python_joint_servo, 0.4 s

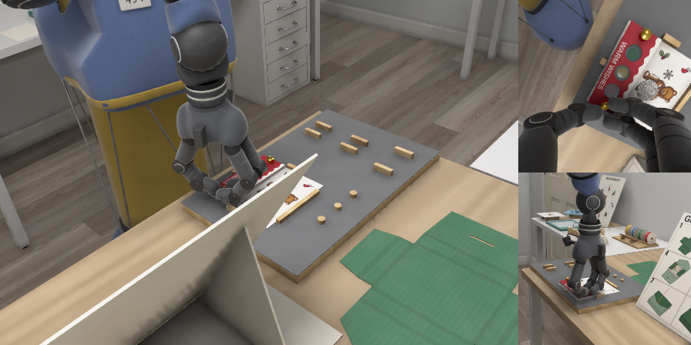R joints 118 32 -116 122 -69 15 137, 637 -108 34, 0 1 -100, 75 66 1, 3, tips 0 -15 158, 15 14 161, -15 8 159. Torso joints 501. Base. Camera 1294 -374 579, -72 37 -59, 50 86 -7
arm.servo_j([2.067, 0.553, -2.018, 2.124, -1.198, 0.264, 2.383])
arm.gripper.move(0.003)
arm.move_thumb(0.000, -0.015, 0.158)
arm.move_index(0.015, 0.014, 0.161)
arm.move_middle(-0.015, 0.008, 0.159)
torso.move(0.501)
base.move(0.000, 0.000, 0.000)

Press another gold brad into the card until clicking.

arm.servo_j([2.059, 0.552, -2.020, 2.123, -1.195, 0.255, 2.382])
arm.gripper.move(0.000)
arm.move_thumb(0.000, -0.012, 0.157)
arm.move_index(0.015, 0.009, 0.158)
arm.move_middle(-0.015, 0.009, 0.158)
